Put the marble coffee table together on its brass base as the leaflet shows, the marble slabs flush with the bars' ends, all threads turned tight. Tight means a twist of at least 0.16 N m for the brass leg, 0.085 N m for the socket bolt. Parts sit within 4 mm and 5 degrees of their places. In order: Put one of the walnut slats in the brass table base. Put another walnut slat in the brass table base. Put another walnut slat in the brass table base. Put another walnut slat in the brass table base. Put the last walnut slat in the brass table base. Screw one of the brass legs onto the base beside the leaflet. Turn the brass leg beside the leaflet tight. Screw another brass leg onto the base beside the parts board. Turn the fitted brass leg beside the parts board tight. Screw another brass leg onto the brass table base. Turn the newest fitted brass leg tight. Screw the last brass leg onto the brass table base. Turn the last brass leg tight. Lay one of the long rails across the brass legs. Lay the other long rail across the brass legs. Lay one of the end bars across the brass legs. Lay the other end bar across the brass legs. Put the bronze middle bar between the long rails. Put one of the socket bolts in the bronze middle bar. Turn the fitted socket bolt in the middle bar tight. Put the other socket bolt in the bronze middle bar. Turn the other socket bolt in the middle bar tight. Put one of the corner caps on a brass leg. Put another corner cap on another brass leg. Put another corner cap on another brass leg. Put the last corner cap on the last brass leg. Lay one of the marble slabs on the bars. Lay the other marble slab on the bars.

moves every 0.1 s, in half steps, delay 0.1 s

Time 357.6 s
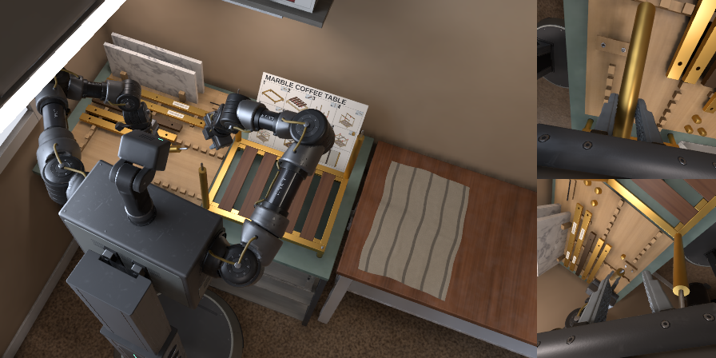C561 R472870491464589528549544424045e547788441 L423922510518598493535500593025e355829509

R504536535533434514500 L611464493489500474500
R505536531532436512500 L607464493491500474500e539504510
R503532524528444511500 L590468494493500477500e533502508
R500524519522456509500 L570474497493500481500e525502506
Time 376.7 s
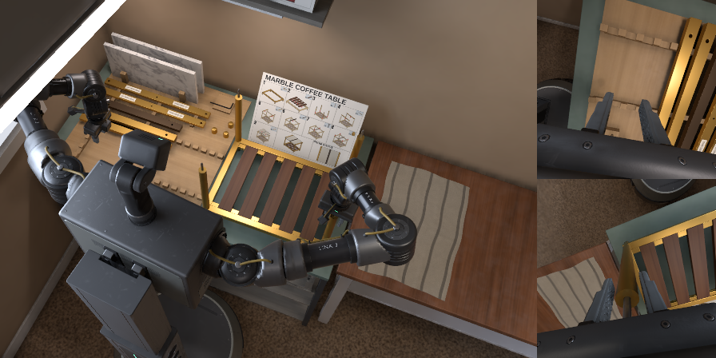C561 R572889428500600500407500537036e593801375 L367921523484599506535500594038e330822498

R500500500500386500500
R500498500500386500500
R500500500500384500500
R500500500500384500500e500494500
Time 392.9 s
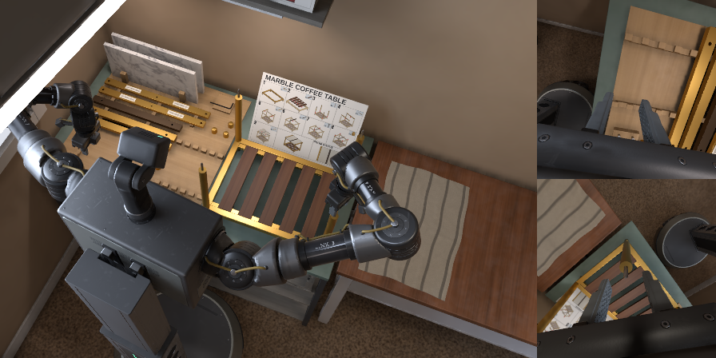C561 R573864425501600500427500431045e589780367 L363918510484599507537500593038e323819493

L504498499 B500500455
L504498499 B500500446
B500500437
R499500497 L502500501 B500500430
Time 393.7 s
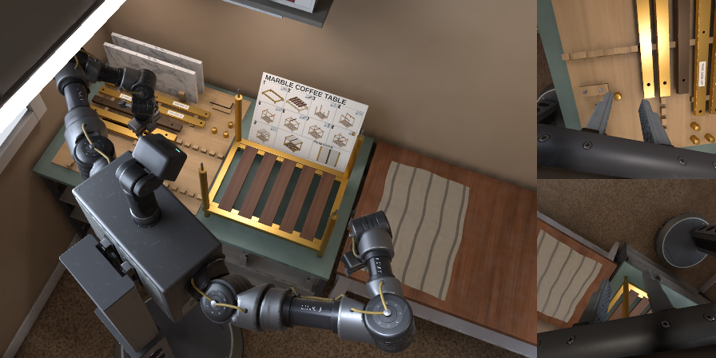C561 R582864369500600500407500463045e575781310 L418918527488599512569500572038e375820526

B500500419
B500500422
B500500426
B500500432
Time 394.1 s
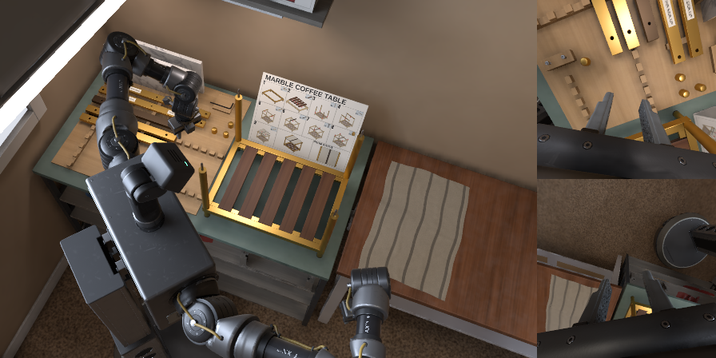C561 R577864336500600500401500485045e556781280 L453918526491599514584500555038e411820535

B500500441
B500500449
R499500502 L497500501 B500500460
B500500471
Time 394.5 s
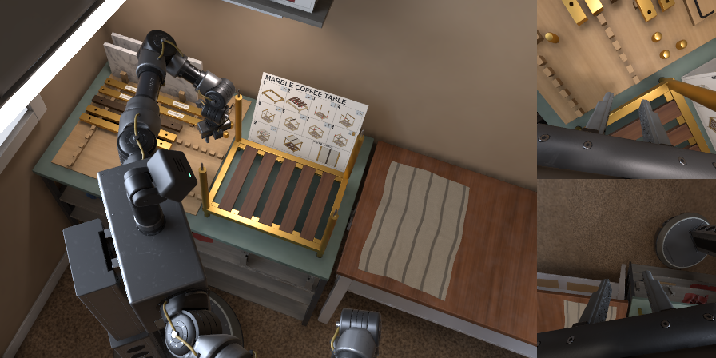C561 R570864316500600500400500499045e544781266 L473917522493599516590500543038e431820537

R501498504 B500500483
R501498504 L497502503
hold
L497500501
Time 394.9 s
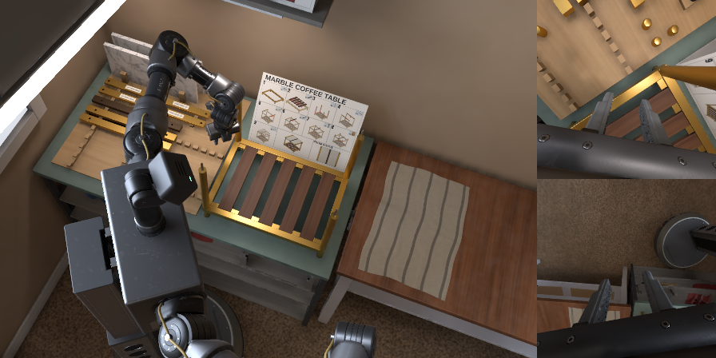C561 R567864311500600500400500503045e537781260 L479918521493599516592500539038e439820537

hold
hold
hold
R500500500
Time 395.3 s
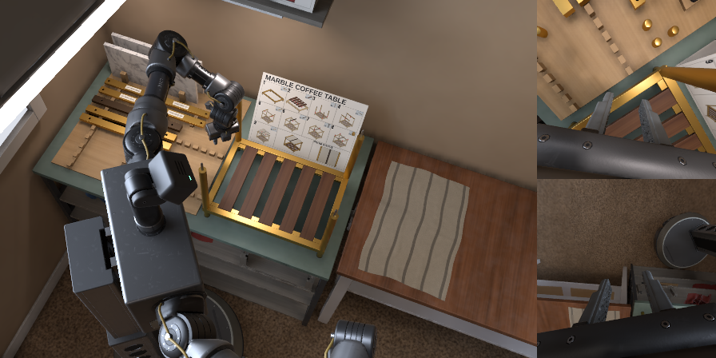C561 R567864311500600500400500503045e538781260 L479918521494599516592500539038e439819537

hold
hold
hold
R508498509502488492494 L485512516500494500500
R518498522505476483500 L468528534501488503500
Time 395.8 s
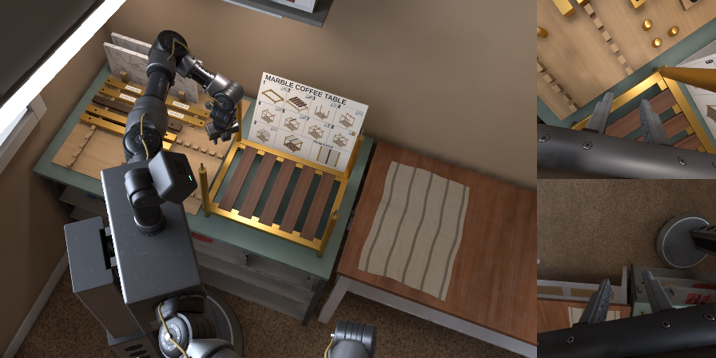C561 R567864311500600500400500503045e538781260 L479918521494599516592500539038e439819537

R527496535507464471500 L449544555501482503500
R531494543509456465500 L441552568501480503500
R533490548510452461500 L436554577501478503500
R535490549510450461500 L438552579501476503500
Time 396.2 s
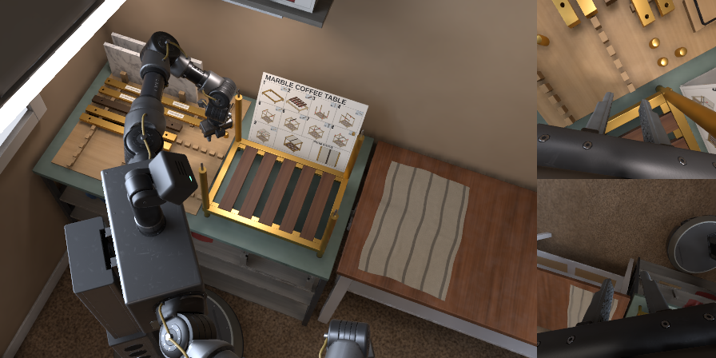C561 R573863319520598508405521477039e537783258 L469927533489598515586502550038e429822537

R533488548510452461500 L442548580501476503500
R533488548510452461500e489520480 L443548583501476503500
R532484552510452461500 L442544585502476501500
R530482553510452461500 L442540587503476497500
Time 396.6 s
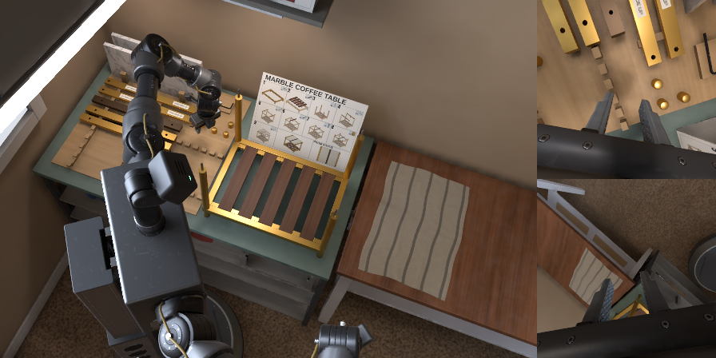C561 R579861327538590522424544453039e536786256 L458936547485598514578503563038e426824537

R525482554510450461500 L437534589504476495500
R526482552511450459500 L435528587504476493500
R524484549511452459500 L430520583505478491500
R524484551511452459500 L425516581507478490500
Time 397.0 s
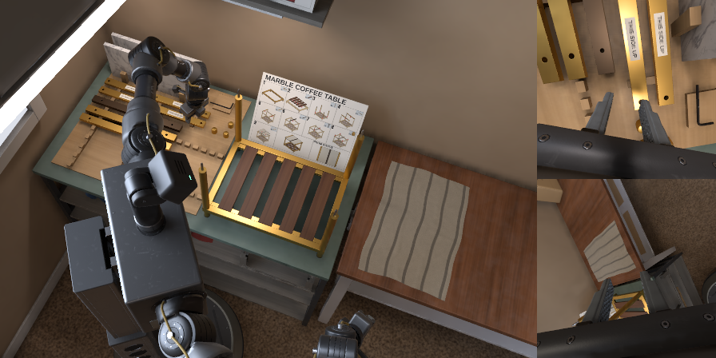C561 R585858339549576542458563435039e534793251 L446943565486598513566500575038e424826536

R519482552511452459500 L422510576509478486500
R517482553511452459500 L417506571510478482500
R515482553511454459500e501532496 L412498567511480478500
R515482553511452457500e507522504 L408492561512480476500
